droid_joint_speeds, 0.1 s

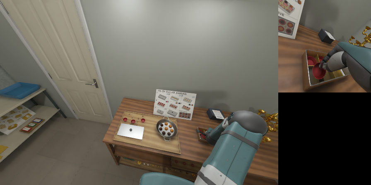R joints 34 55 110 -34 10, 561 -308 69, 25 -4 -97, 73 -65 21, 0, tips 15 41 125, 16 52 126, 6 44 67. Torso joints 747. Base. Camera 24 191 890, 76 16 -63, 21 -98 0

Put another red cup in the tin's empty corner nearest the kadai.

[0.00, 0.21, -0.09, -0.12, 0.00, 1.00, 0.000, 0.000, 0.000, 0.000, 0.000, 0.000, 0.000, 0.000, 0.000, 0.000, 0.000, 0.000, 0.00]
